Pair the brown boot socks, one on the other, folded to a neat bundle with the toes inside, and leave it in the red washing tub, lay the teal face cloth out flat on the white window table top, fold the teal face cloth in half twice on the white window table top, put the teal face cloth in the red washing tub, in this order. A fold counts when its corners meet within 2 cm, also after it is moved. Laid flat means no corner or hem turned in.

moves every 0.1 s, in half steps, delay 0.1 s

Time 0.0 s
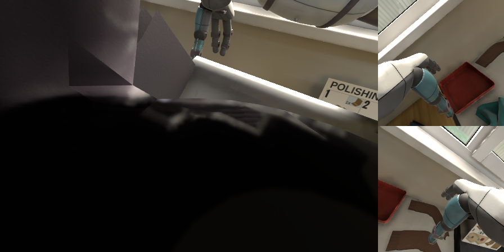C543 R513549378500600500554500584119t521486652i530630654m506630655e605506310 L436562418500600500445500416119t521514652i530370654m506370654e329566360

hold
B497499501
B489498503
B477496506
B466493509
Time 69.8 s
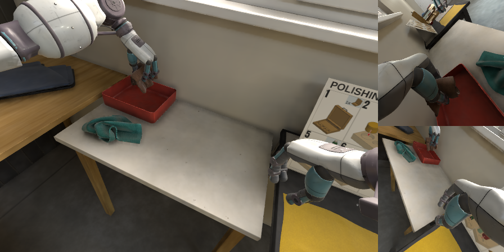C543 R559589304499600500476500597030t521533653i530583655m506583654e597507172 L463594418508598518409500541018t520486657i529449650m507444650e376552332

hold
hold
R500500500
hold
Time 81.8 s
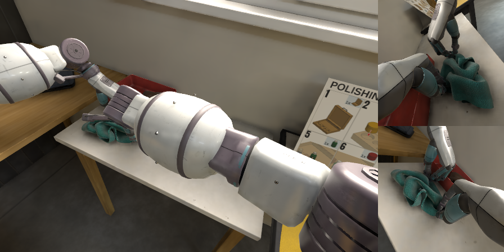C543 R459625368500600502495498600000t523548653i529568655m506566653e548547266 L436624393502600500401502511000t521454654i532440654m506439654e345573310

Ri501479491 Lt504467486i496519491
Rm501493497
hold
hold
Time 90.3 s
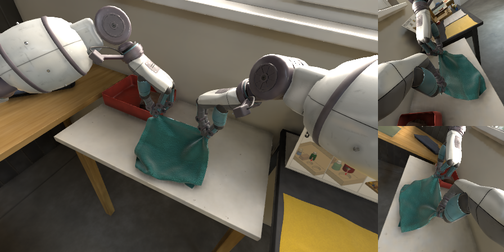C543 R519596351500600500436500577000t524551652i528565654m506565653e586519230 L481596367500600499401500515000t520451653i531442653m506438655e364571318

R526562556502512499500e474530535 L525560559502494499500
R528558559502512499500e471530538 L526560560503494500500
R529556561502510499500e468530540 L528556562
R530554565502508499500e464530545 L527552565503496500500
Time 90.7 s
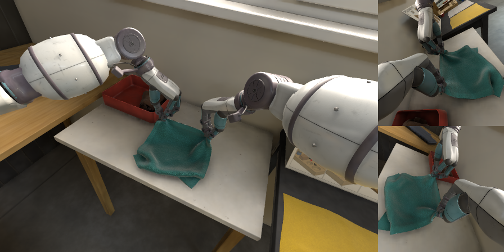C543 R525609363500600500442500581000t524551652i528565654m506565653e580526238 L486609380500600499401500511000t520451653i531442653m506438655e373572318

R530548565502508499500e461528548 L528544569
R528544562502508499500e459528545 L527542565503496500500
R523530553502506499500e465520537 L522528554502496499500
R517522535502504499500 L514522535502496499500
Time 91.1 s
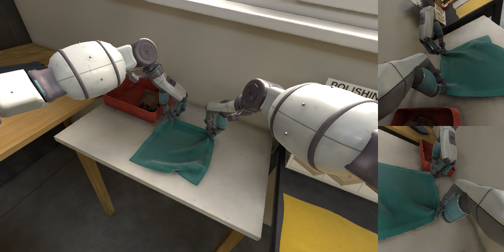C543 R531619377499600500446500584000t523551652i528565654m506565653e572532248 L493619394500600499400500509000t520451653i531442653m506438655e386568321

R508512517 L506512518
R504500505502502499500
hold
hold
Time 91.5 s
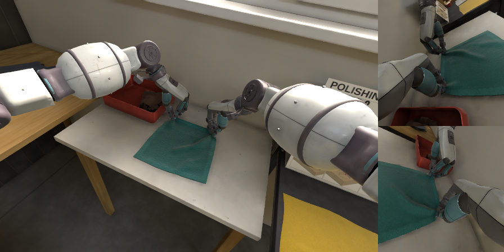C543 R533621380500600500447500585000t523551652i528565654m506565653e568535252 L494621397500600499400500508000t520451653i531442653m506438655e391567322

R501500502
Rt502526488
Rt500516493i501490495m500499498 L498500501t504481492i498506497m500503496
Rt498495499i502510501m500511500 Lt502503499i499488501m499487500
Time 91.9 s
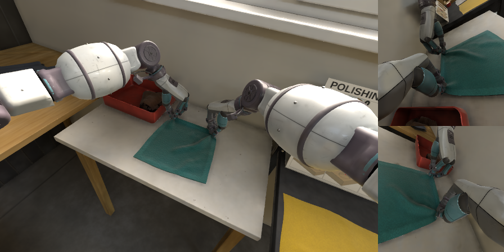C543 R533621380500600500447500585000t524551652i528565654m506565653e568535252 L494621397500600500400500508000t520451653i531442653m506437655e391567322

Rt498480502i501516501m500514501 Lt501519501i501478501m500482500
Rt498477502m500517501 Lt502522502i501478501m500485500
Rt499484501i500514500m500512501 Lt501515501i500484501m500488500
Rt500495500i500507500m500506501 Lt500504500i499493500
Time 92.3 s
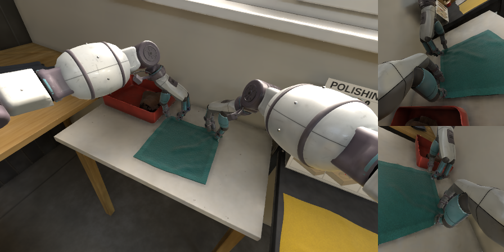C543 R533621380500600500447500585028t521533654i529580655m506582654e568535252 L494621397500600500400500508028t521468654i531419655m506420654e391567322

hold
hold
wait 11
R498500501
hold
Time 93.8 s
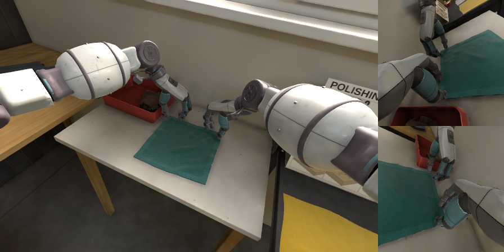C543 R533621380500600500447500585035t521531653i529585655m506586655e568535252 L494621397500600500400500508034t521469654i530415655m506415654e391567322

hold
hold
R500478497500502500500t500498500i500502500m500502500 L499478498500498500500t500502500i500498500m500498500
R501454494500504500500t500494500i500506500m500506500 L496456495500494500500t500505500i500494500m500495500
R498440484500512500500t500491500i500509500m500509500 L489440489500484500500t500509500i500491500m500492500
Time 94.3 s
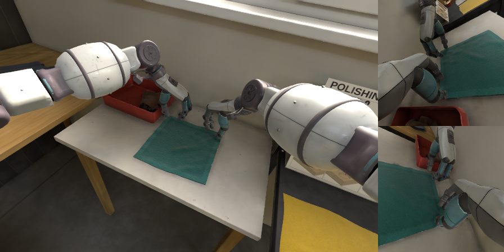C543 R532620380500600500448500585035t521530653i529586655m506586655e569534252 L494619397500600500400500507034t521469654i530415655m506414654e390567322

R494446469500522500500t500489500i500510500m500510500e540452469 L482446476500472500500t500511500i500490500m500490500
R492456463500526500500t500491500i500508500m500508500 L476458473500466500500t500510500i500491500m500491500
R495464464500528500500 L477468470500464500500
R495476464500528500500 L477476470500462500500
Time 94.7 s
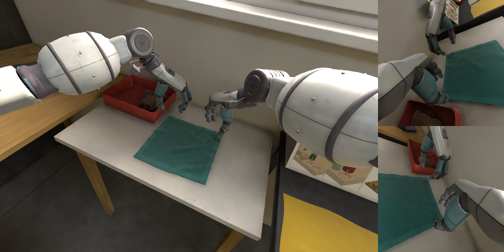C543 R532608375500600501460499592058t521519653i529597655m506598655e576525246 L490608393500600500401500489057t521481654i530403655m506403655e380569321

R495480464500528500500 L478480472500462500500
R493482462498528501500 L478482472500464500500
R495480464498528501500 L477480470500464500500
R495480464500528500500e515490473 L475482471500464500500
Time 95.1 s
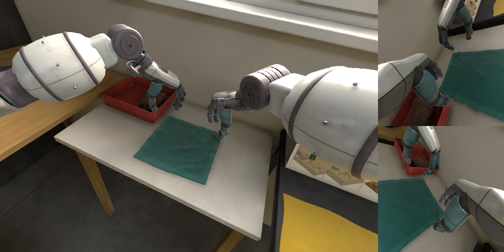C543 R530603366500600501480499598062t521517653i529599655m506599655e582521238 L485603387500600500408500462062t521483654i530401655m506401655e370574316

R492480463500528500500 L475482471500462500500
R493478462499528498500 L478480472500462500500
R493482462499528498500 L480482470498464501500
R496482468500526500500 L479482473500466503500
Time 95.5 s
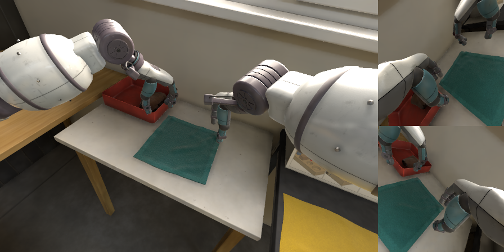C543 R529599358500600500501500600062t521517653i529599655m506599655e585520232 L480599380501600500422501437062t521483654i530401655m506401655e364579310

R497484470500524500500 L480484475500470503500
R496488475500518500500 L485490481498476501500
R496490485499512498500 L490492487500484500500
R498496494
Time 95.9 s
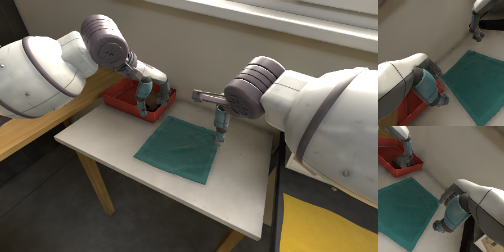C543 R528595352500600501519499598062t521517653i529599655m506599655e586521228 L476595375500600500438500421062t521484654i530401655m506401655e363582307

R499500498
L501500502
hold
R500504500 L500502497500498500500
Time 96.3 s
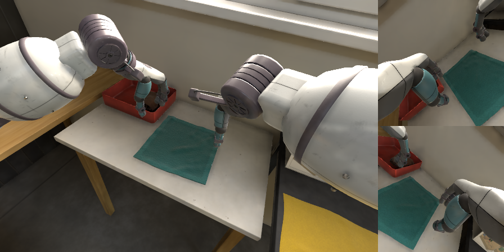C543 R528595351501600500521500598062t521517653i529599655m506599655e586521229 L475595374500600500441500419062t521484654i530401655m506401655e363583306

R492520499e496504505 L506520488498496501500
R480542497498500501500e492516509 L511542479498492501500
R469566496e485536514 L520566470501488502500
R464584495e481548515 L522582463501484502500
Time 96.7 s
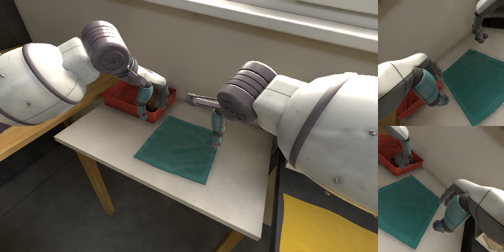C543 R526599350500600500521500598062t521517653i529599655m506599655e585523230 L476599372500600499443499417062t521484654i530401655m506401655e364585304

R468592494e480550513 L520592464500486500500
R475586497e479546509 L515584473500490500500
R485570497501500502500e484538505 L509570483
R494548499e490524500 L505548494
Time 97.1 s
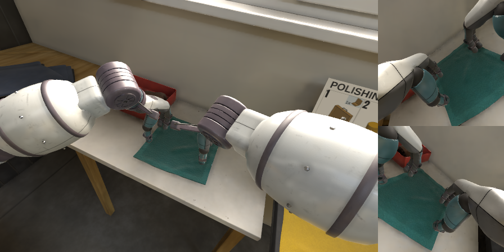C543 R519618349500600499521501598062t521517653i529599655m506599655e581533233 L480617365499600499452499412062t521484654i530401655m506401655e367593295

R500524500 L500524497
L500508500
hold
hold
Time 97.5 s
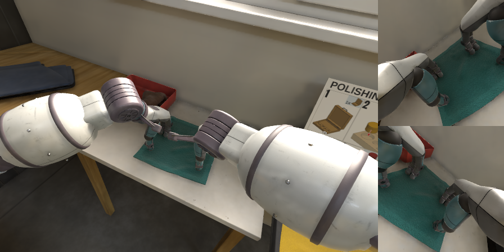C543 R518624349499600500521500598062t521517653i529599655m506599655e579536233 L481624364499600499452499412062t521484654i530401655m506401655e367594293

hold
R500502500
R500504500 L498502501
R500504500 L498504501
R500504500 L500504500
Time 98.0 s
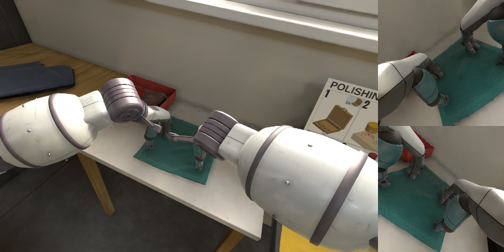C543 R518625349499600500521500598062t521517653i529599655m506599655e579537233 L481624364499600499452499412062t521484654i530401655m506401655e367594293

Rm500500499
L500502500500498500500
R500504500 L500502500
Ri501501499 L500502500500500500500
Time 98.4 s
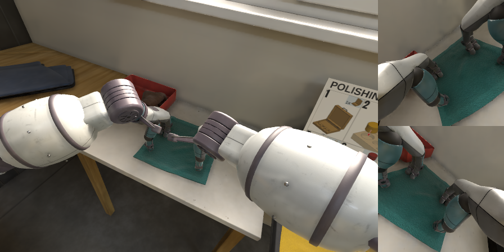C543 R518625349499600500521500598062t521516653i529599655m506599654e579537233 L481624364499600500453499412062t521484654i530401655m506400654e367594292

hold
Li499500500
Rm500500501 L500504500
hold
R500504500i500500501
Lt501499499i500501500
Lm500501500
Rt501501499
Lt501500500i501501500
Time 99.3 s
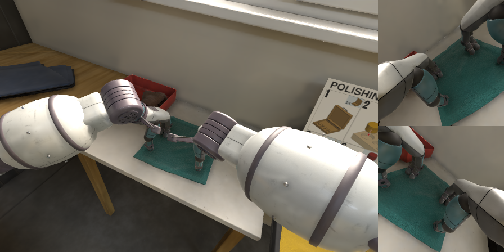C543 R518625349499600500521500598062t521517653i530599655m506599654e579537233 L481625364500600500453500412061t521483653i529401655m506401654e367594292

hold
L501502502e484482525
Ri499500500 Le469460549
Rt500499501 Le466450557
Lt500500501e467446556
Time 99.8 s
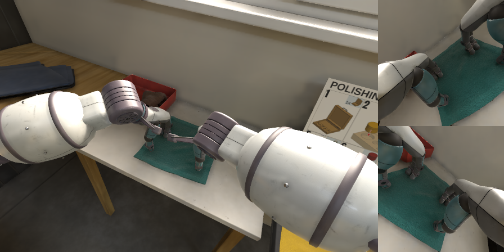C543 R518625349500600500521500598062t522517652i530599655m506599655e579537233 L481625364499600500453500412061t522483653i530402655m506401654e363591297

Le472446555
Lt499500500m500499500e475444552
Rm501500500 Li499499499e478444550
Lt499501500e482442549
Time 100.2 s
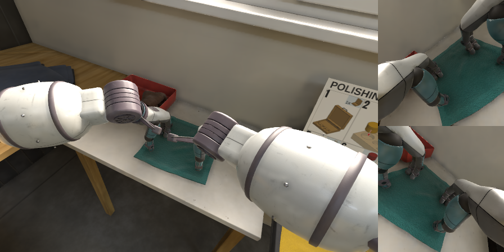C543 R518625349500600500521500598062t522517653i529599655m506599655e579537233 L481625364499600500453500412061t522483653i530402655m506401654e357579309

Le485442547
Ri501500500 L500500500i500499500e489442544
Li500500501m500499501e492440542
Le495440539
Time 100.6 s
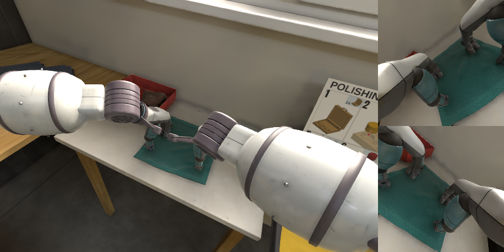C543 R518625349499600500521500598062t522517653i530599655m506599654e579537233 L481625364499600500453500412062t521483653i529400654m506401654e355567319

Le499440538
Rm499500501 L501502502e501440537
Li501500500e504440535
Le506440534
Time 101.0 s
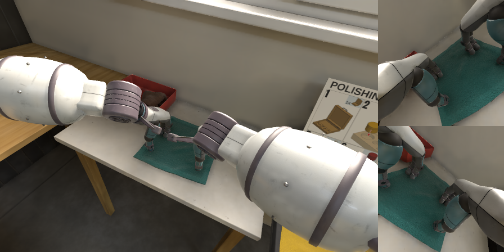C543 R518625349499600500521500598062t522517653i530599655m506599655e579537233 L481625364499600500453500412062t521484653i529401655m506401655e354554327

Rm500501500 Le506450528
hold
Lt500499500m500499500
Rt499500500
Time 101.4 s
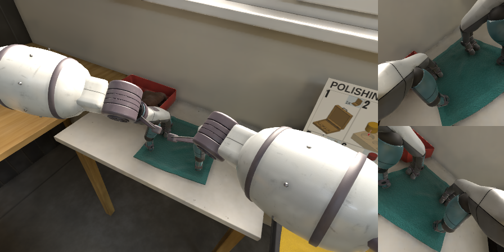C543 R518625349499600500521500598062t522517653i530599655m506599655e579537233 L481625364499600500453499412062t521484653i530401655m506401655e355544333

Ri499500499
hold
R498504491 L498502494500502500500i499500500
R492504473500504500500 L492502476
R486504453 L487502457500504500500
R480502437499504498500i500499501 L483502445499506498500m500501500
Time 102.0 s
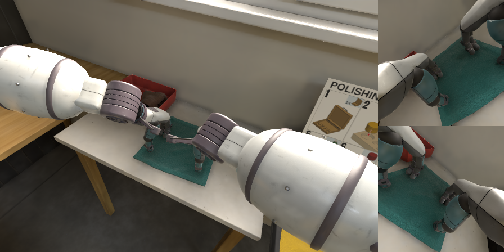C543 R518625347500600500522500598062t521517653i529599654m506600655e580538231 L480625362499600500452500412062t521483653i530400655m506400655e354545332

R477502432497506500500t501499500 L481502439499506498500t500501500
R477502432498506501500i501500501 L480502437500506500500
R478504436500506500500i501500500m499499500 L480504442500506500500
R482504448 L486502453m500501499
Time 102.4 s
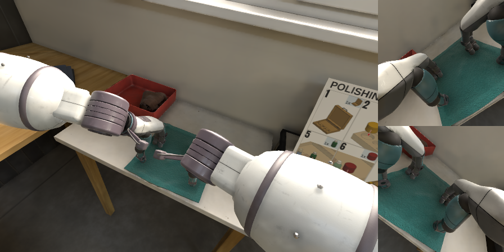C543 R513625333500600500526500597063t521517653i529599655m506600655e582540223 L476625350500600500449500414062t521483653i529400655m506400655e348547329

R486504463497504500500 L490502467498502501500
R495502481m500499500 L495504484498502501500i501500500
hold
Rm501498500 Lm500500501
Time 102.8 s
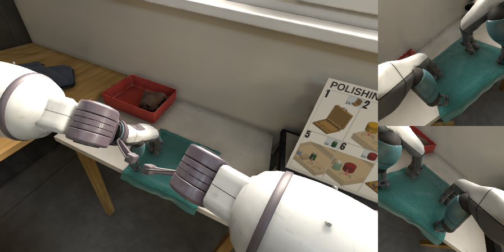C543 R510625325500600500528500596063t521517653i530599655m505600655e583542219 L474625343500600500447500415062t521483653i530400655m506401654e345548328

Ri500499500 Lt501501499
Li500501500
hold
Lm500499500
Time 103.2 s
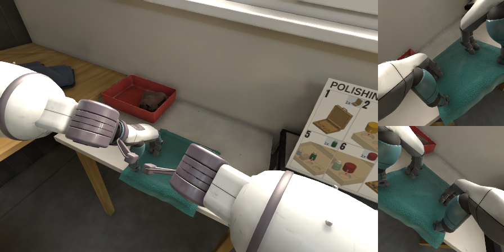C543 R510625325500600500528500596062t522516653i530599655m506599655e583542219 L474625343500600500447500416062t522484653i530401655m506401655e345548328

hold
Ri499500500m500500499 Lt500500501
hold
Rm500501500
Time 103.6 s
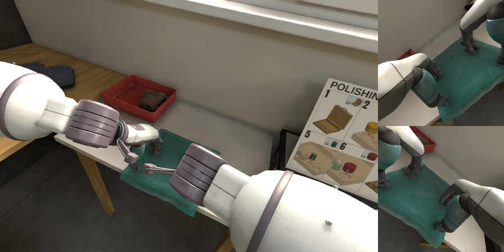C543 R510625325500600500528500596062t522516653i530599655m506598654e583542219 L474625343500600500446500416062t522484653i530401655m506401654e345548328

Rt500500499
Li499501500
Lt500499500
hold
R502500499t500500501i501500500 L498500501502498499500
R505490494504506499500 L490488500503494498500m500499501
R511476484510512497500m500501501e508496481 L482474496509488495500t499500500e482496496
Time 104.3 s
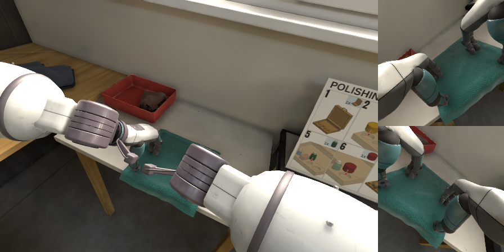C543 R511625325500600500529500596062t521516653i530599655m506599654e583542219 L473625343501600501448501415061t522483653i529401655m506401654e345548328

R511464471518516494500e510498470 L473462491515482491500i501499500e474498490
R507460460523516490500 L467458480521482488500m500501499
R495472451529510488500m500499500 L467470467527488489500
R484482449532506486500 L472482454531494488500
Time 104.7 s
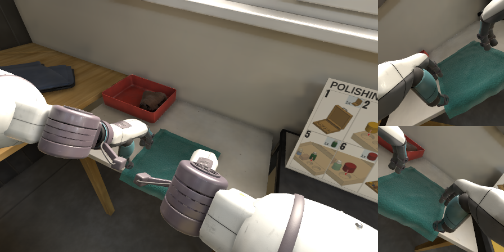C543 R512617319506599514539485591063t521516653i530599655m506600655e585542213 L468617340507599514458515410062t521483653i530401655m506401655e339548325

R478490449532502486500e494532459 L475492448535498486500e473532468
R476494450533500484500e492532463 L478496449533500484500e476532468
R476500450533500484500e487538464 L478502449533500484500e482536466
R476508450533500484500e483544465 L479508450535500486500
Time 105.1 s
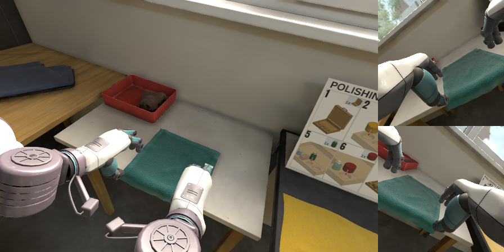C543 R509615309517591537537459583062t521516653i530599655m506599655e584548203 L463614331517591537463541417062t521483653i530401655m506401654e333554319

R480514455533500484500e481544469 L480512455535500486500
R480520457533500484500e478546474 L481518456535500486500
R482526461533500484500e473546478 L484528459535500486500
R484536467533500484500e471546485 L486536465533500487500
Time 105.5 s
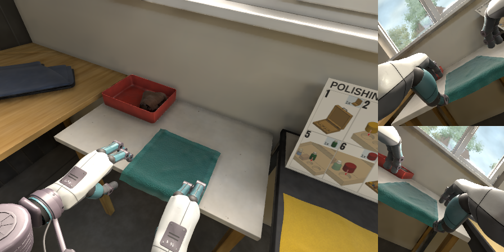C543 R505617300526577558531436571062t522516653i530599655m506599655e580557196 L459616322526577558469564430062t521483653i530401655m506401654e330563311

R490554480532500486500e468550494 L491554479530500487500
R496566495527500486500e465550504 L498566494526500488500
R507558515518500491500e471536512 L508560514519500493500
R513542530509500495500e483518518 L514540532512500496500
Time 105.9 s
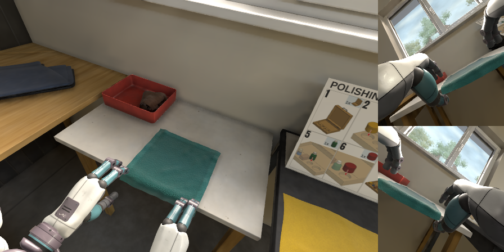C543 R504627298533560573524420555062t522516653i530599655m506599655e574567195 L458626320533560573476580445062t521483653i530401655m506401654e333572305

R517522542e493504521 L519522541
R520508545500500500500e500496520 L519508544
R517500542e502492519 L517500542
R514502532 L514500532
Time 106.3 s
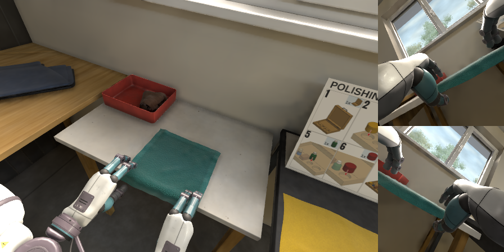C543 R508631307534557575523418552062t521516653i530599655m506599655e572569199 L462630329533557575477582448062t521483653i530401655m506401654e337573306

R509498518 L509498518
hold
hold
R499500498
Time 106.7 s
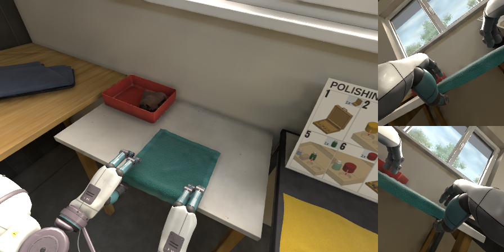C543 R509631310534558574523418553062t521516653i530599655m506599655e572569201 L463630332533557575477582448062t521483653i530401655m506401654e338573307

hold
Rm500499500
Rt500504500i500496500m500495500 Lt500496500i500504500m500503500
R499496498t500505500i500495500m500494500 L499498498t500495500i500505500m500505500
R498494497t500505500i500495500m500494500 L498496497i500505500
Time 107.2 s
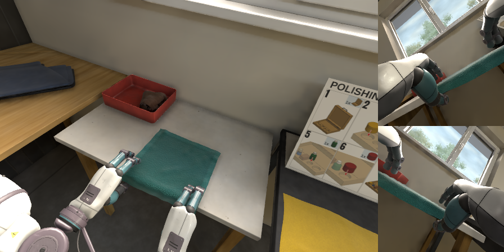C543 R509631310534558574523418553058t522518653i530597655m506596655e572569201 L463630332533557575477582447058t521481653i530403655m506402654e338573307

R498494497t500504500i500495500m500494500 L499494496t500496500i500505500m500505500
R499496496t500504500i500495500m500494500 L499494496t500496500i500505500m500504500
R500494497t500504500i500495500m500494500 L499496498t500496500i500505500m500504500
R499494498t500504500i500495500m500494500 L499496498t500496500i500505500m500504500
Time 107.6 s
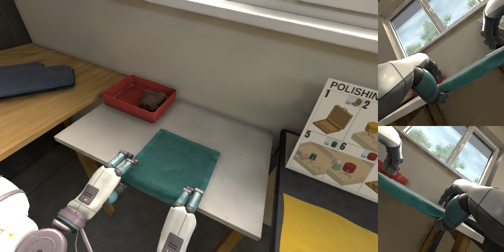C543 R509630309534558574523418553046t522523653i530590655m506588655e572568200 L463629331533558575477582447047t521476653i530409655m506408654e338572307

R499494498t500505500i500495500m500494500 L499496498t500496500i500505500m500504500
R499496496t500505500i500495500m500494500 L498494497t500496500i500505500m500504500
R499496496t499505500i500495500m500494500 L498494497t500495500i500505500m500504500
R498494497t499505500i500495500m500494500 L499496496t500495500i500505500m500504500
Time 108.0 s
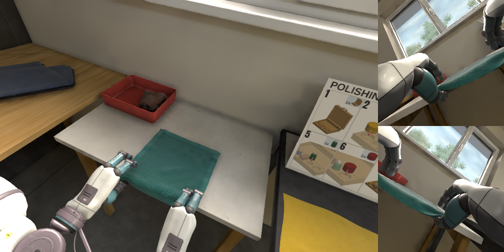C543 R508628308534558574523418553033t522529654i530584655m506581655e573568199 L463628331533558575477582447037t521472653i530416655m506413654e337572307

R499494498t500505500i500495500m500494500 L500496497t500495500i500505500m500504500
R499496498t500506500i500495500m500494500 L499496498t500495500i500505500m500504500
R500496497t500506500i500495500m500494500 L498494497t500495500i500505500m500504500
R499494496t500506500i500495500m500494499 Lt500495500i500505500m500504501
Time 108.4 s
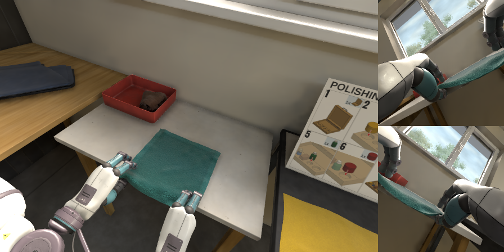C543 R508627308534558574523418553020t521535654i530578655m506573655e573568199 L462627330533558575477582447025t521466654i530422655m506419654e337572307

R498494497t500506500i500495500m500494499 L498496497t500495500i500506500m500504501
R499496498t500506500i500494500m500494500 L498496497t500495500i500506500m500505500
R499496498t500506500i500494500m500495500 L499494498t500495500i500506500m500506500
R500494497t500506500i500494500m500495500 L500494497t500495500i500506500m500506500
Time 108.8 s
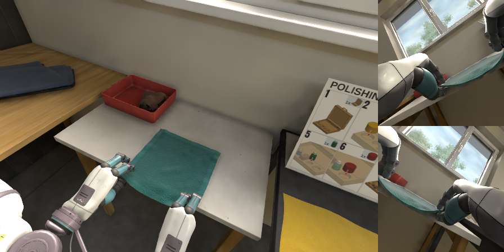C543 R508626307534558574523418553005t522543654i530571655m506565655e573568199 L462626329533558575477582447012t522459654i530429655m506424655e336572307

R499494496t500506500i500494500m500496500 L500494497t500494500i500506500m500506500
Rt500507499i500493499 Lt500494499i500506499m500506499
Rt500505499i500493499 Lt500494500i500507499m500506500
Rt501517495i499490497m500493497 L500500500t499493500m500505500
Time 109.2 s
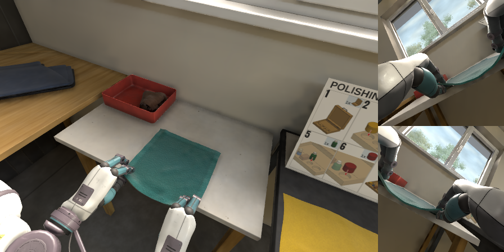C543 R508625307534558574523418553000t521544655i530566656m506563656e573567198 L462625329533558575477582447002t522455654i530434655m506432655e336572307

Rt503529490i498483493m501490495 Lt500498499i500503499m500505500
R500498500t504537485i498478490m501487493 Lt500493498i499506498m500502499
Lt501481494i499514495m500505497
Lt502469489i498521492m501508496
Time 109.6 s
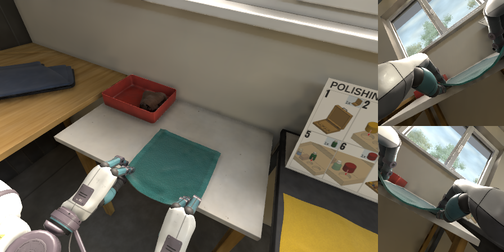C543 R508625307534558574523418553000t522546654i530565655m505561655e573567198 L462625329533557575477582447000t522455655i530434656m506436655e336572307

Lt504463485i498525489m501510495
Rm503492495
hold
Lt504464485i499525489
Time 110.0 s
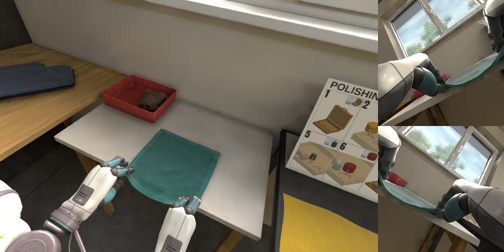C543 R508625307534558574523418553000t523547654i531565656m506559654e573567198 L462625329533557575477582447000t521454655i530435656m506439653e336572307

hold
hold
R500492503497500502500e508490507 L501490502494500502500
R502476506489500506500 L504476505486500505500
R504460512479500509500 L506460511480500510500e489468521
